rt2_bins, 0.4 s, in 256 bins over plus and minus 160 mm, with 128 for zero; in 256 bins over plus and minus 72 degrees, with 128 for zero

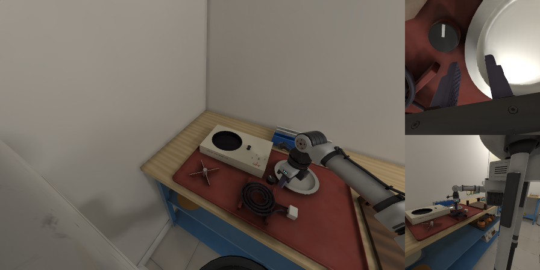R 706 -82 37, 0 0 -100, 86 -51 0, 33. Base. Camera 244 43 565, 67 39 -63, 50 -87 0

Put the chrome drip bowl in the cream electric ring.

0 128 128 128 128 128 128 255 128 128 128
